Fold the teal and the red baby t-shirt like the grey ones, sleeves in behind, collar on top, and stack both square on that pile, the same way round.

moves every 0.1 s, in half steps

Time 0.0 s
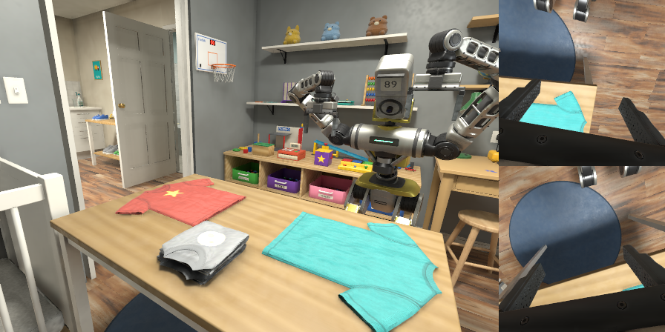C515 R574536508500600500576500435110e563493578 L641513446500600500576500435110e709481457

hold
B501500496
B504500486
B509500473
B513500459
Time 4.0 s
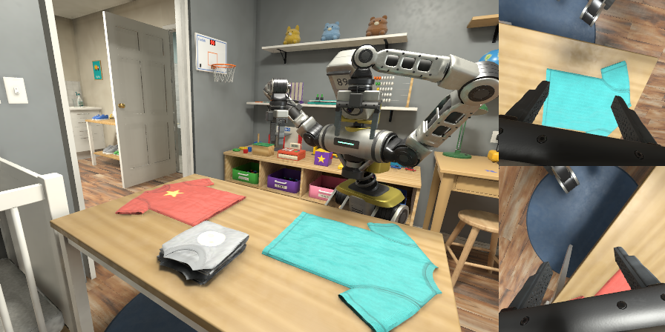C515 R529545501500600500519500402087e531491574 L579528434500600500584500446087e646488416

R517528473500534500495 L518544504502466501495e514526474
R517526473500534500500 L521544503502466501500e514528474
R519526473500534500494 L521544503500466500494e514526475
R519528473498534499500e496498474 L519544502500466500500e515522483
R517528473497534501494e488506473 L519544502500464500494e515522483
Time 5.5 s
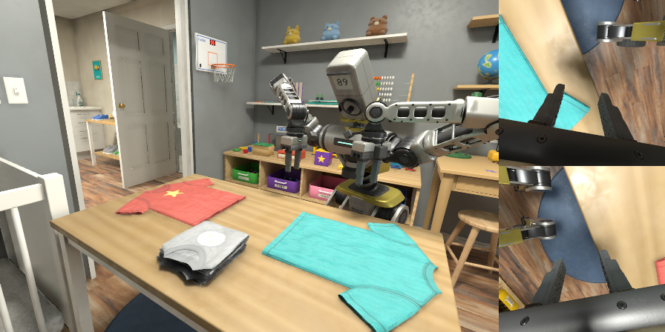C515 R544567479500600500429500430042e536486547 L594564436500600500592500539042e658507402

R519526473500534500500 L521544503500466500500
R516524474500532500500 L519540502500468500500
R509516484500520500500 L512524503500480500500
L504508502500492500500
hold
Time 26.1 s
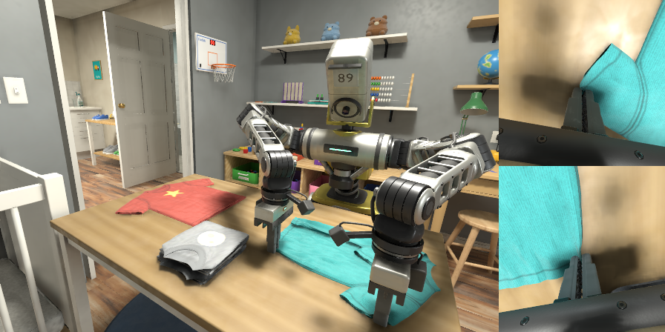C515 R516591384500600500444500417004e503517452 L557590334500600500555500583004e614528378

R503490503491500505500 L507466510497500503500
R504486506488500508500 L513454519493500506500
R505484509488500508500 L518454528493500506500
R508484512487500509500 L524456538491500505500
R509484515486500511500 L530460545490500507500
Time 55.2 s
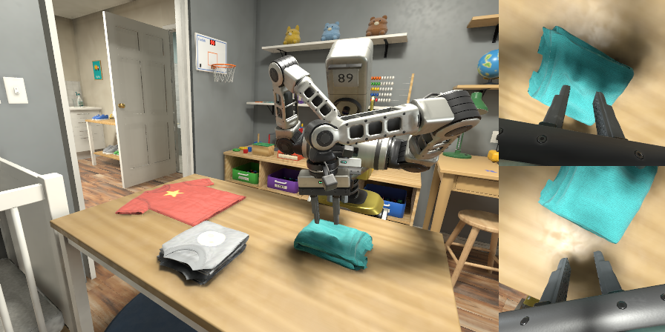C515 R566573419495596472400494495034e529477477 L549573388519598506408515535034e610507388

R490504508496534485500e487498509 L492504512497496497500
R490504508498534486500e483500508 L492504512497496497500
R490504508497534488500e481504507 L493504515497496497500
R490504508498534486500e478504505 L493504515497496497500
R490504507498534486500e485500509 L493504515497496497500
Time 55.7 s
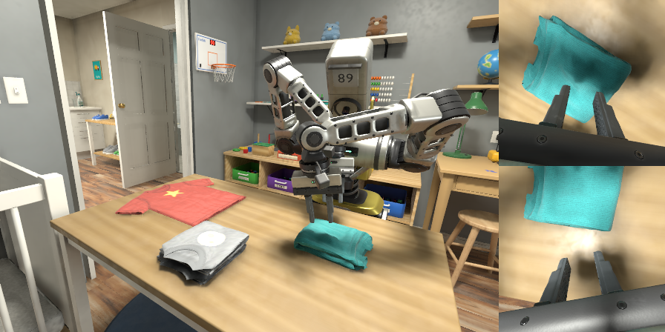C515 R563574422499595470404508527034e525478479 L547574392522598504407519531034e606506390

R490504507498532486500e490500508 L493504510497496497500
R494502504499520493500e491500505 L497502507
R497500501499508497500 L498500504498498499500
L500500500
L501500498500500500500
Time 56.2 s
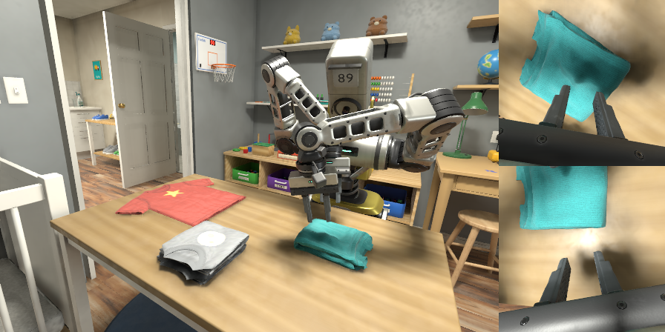C515 R562574422500595469409513539034e523478480 L546575393523597503407521529034e604506391

hold
L500500500
B502500498
B504500497
B506500496
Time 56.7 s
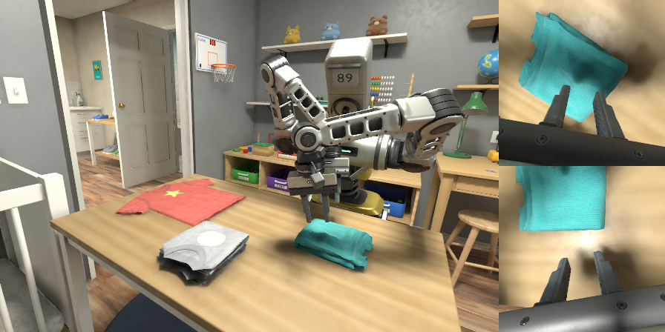C515 R561574422500595469409513539034e523477480 L545575392523597503407521530034e603506391

B507500495
B508500493
B509500493
B510500493
B510500493
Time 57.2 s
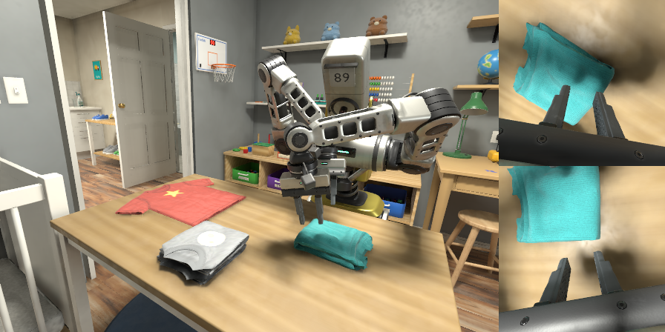C515 R557574418499595469410513541034e520477478 L540575390523597502408521532034e598506387

B510500492
B510500492
B510500493
B509500493
B508500494
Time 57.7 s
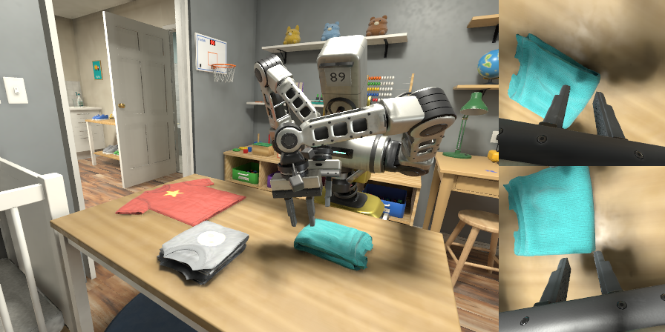C515 R552574415498595469411513544034e517478476 L534575387523597502409521535034e592506382

B507500495
B505500496
B504500497
hold
hold
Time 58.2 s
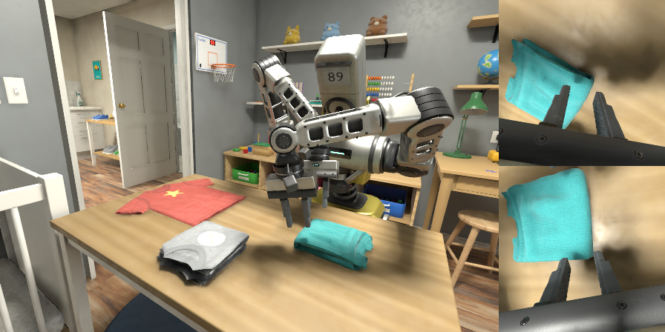C515 R550575414498595469411513545034e515478475 L532575386523597501409521536034e589506380

hold
hold
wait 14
R497518497500506496500 L500518504503500499500
R493536492498514490497 L502536510505500498500
R491544491497516488500 L504544511508500497500
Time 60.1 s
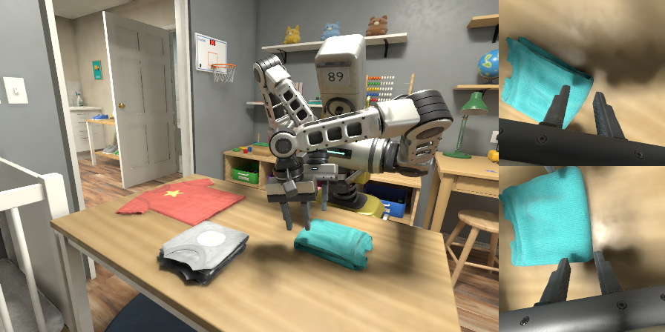C515 R549578413500595469414516549034e516478473 L532578387524597503409521536034e589508380

R493540492498514490500 L504540511507500499500
R495532496498508495500 L501532507
R498522499499504497500 L499522502
R500516500 L500518500
R500516500 L500518500501500498500
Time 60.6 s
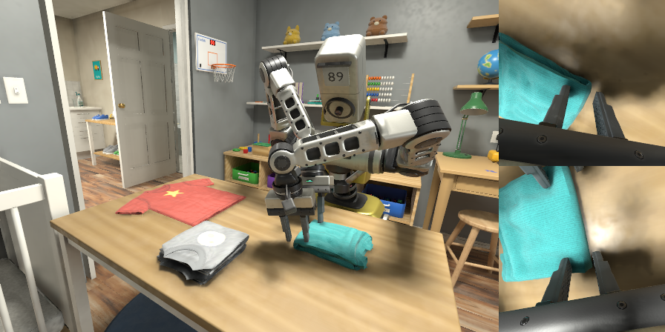C515 R548586412502594467419521555031e521479468 L532586389525597506409521537034e588512378

R498518499 L500518500
R500516500 L500516500
R500510500 L500510500
L500504500
R501502498 L503502499
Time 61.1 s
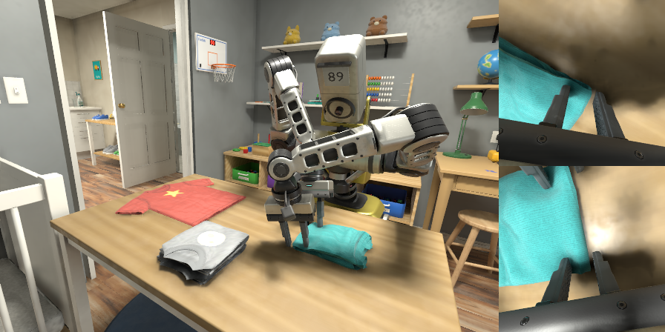C515 R548589412502594467419521555031e524479466 L532589389525596507410521537034e587514378

R503500497500500500496 L505500498500500500493
R506500496 L506500496
R506502496500500500494 L506500496500500500494
R506502496 L505502498
R506500496502500501493 L505502498499500502492
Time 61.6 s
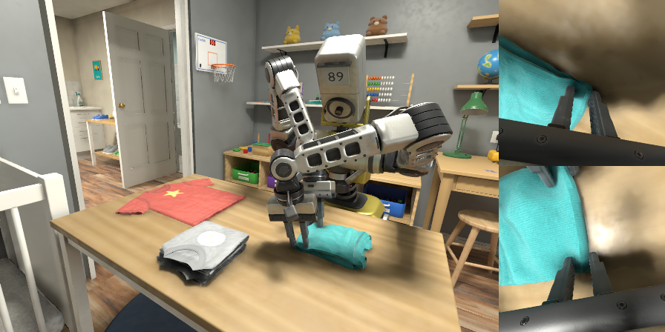C515 R549589411502594467419521555021e525479466 L534589388525596507410521537022e588513377

R506500496 L506502496
R506502496500500500494 L506502496500500500495
R506502496 L506502496
R506502496 L507502499
L505502498
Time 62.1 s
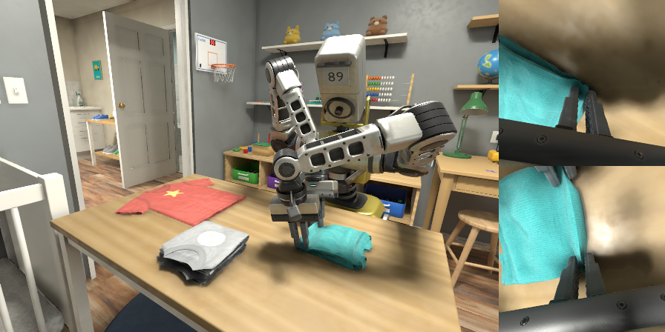C515 R550589410502594467419521555010e525480465 L535589388525597506409521537011e589513376

hold
hold
R500504500500500500503
hold
hold
R501502498501500498497
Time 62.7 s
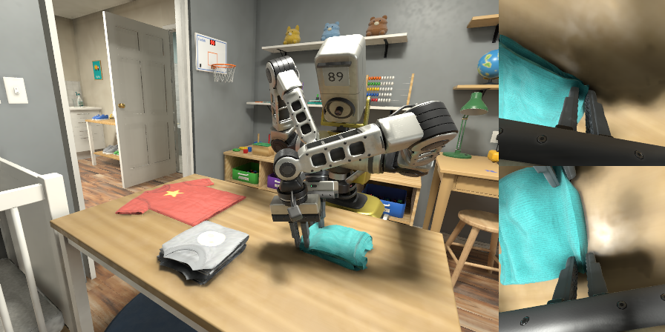C515 R551589410502594467419521555014e525480465 L535589387525597506409521537011e590513376

hold
hold
R500500500 L500500500
hold
hold
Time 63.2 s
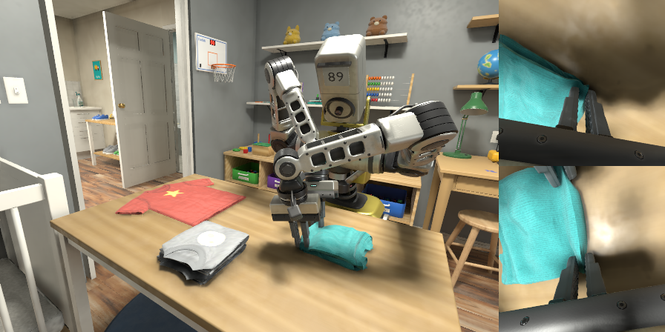C515 R551589410502594467419521555011e524480465 L535589387525597506409521537011e590513376

hold
hold
hold
R501504498 L501504498
R503504497500500500494 L503504497500500500495
R503504497500500500494 L503504497500500500495
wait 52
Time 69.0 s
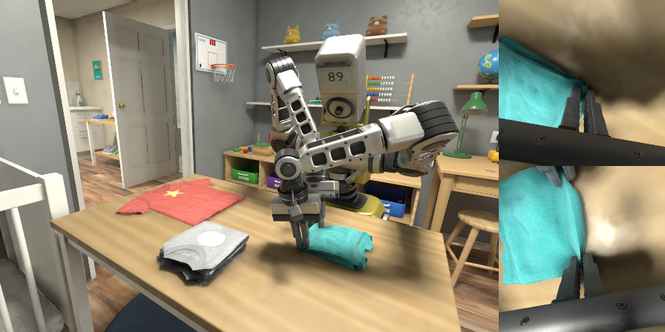C515 R551589410502594467419521555007e525480465 L536589387525597506409521537008e590513376

Re492504494
Re473512492
Re459518490
Re451522486
R503498499502500501500e459520490 L503498499501500503500
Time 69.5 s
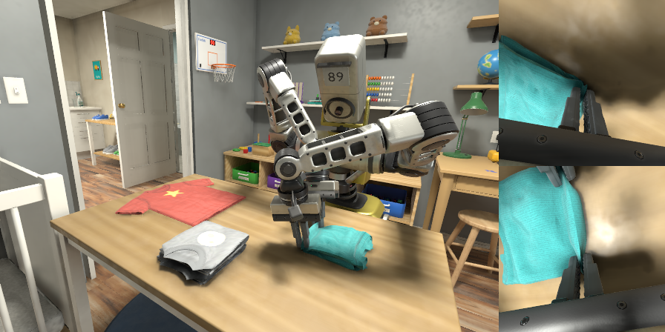C515 R551589410502594467419521555007e517483463 L536589387525597506409521537008e590512376

R506484496504500506500e476512495 L506484496504500506500
R510472493507500510500e492504498 L510470493505500509500
R510464492507500510500 L510462493504498511500
R510462493507500510500 L509460495504500511500
R509460495507500510500 L509460495506500511500
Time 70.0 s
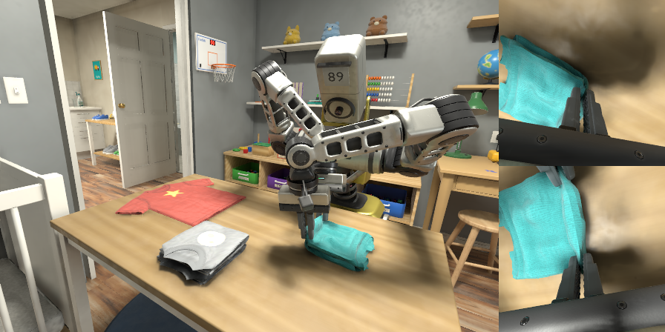C515 R553581408495596472418512556007e515484463 L538581386517598510408512537007e598509374

R509460495507500510500 L508462493506500511500
R509460495507500510500 L507462494504500511500
R509460495507498510500 L507460494504500511500
R507460494507498510500 L507458494504500511500
R505458494507498510500 L507458494504500511500
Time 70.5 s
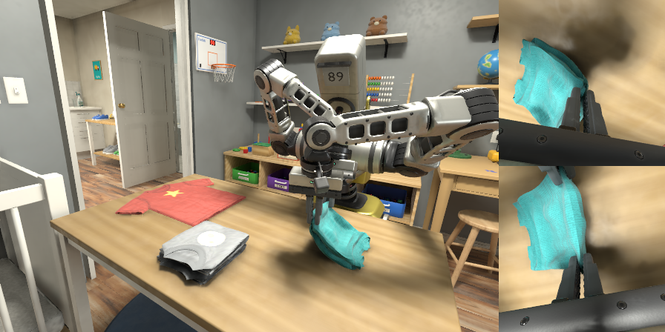C515 R555570407487597478417501555007e517483463 L540570384507599514407501537007e607506372

R505456494507498510500 L508456493505498509500
R505456494507498510500 L506454492505498509500
R503456493505496509500 L506456492504498511500
R501458494505496509500 L506458492504496511500
R500460496506496511500e504504491 L503458493504496511500
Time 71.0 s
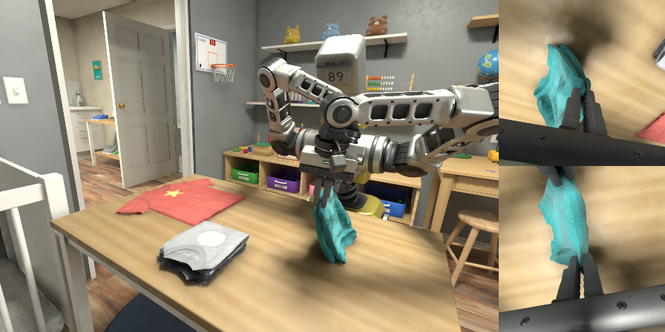C515 R556558405479596483416491553007e520482464 L542558382497598518407491535007e615503372

R495460496508494512500e499508488 L500460491505496513500
R487462494508490512500e495508491 L495462491505494513500
R479464497506488511500e485510493 L488464492505492513500
R470464499506486511500e479508497 L482464492503488512500
R461464498506482511500e480502506 L478464490503486512500
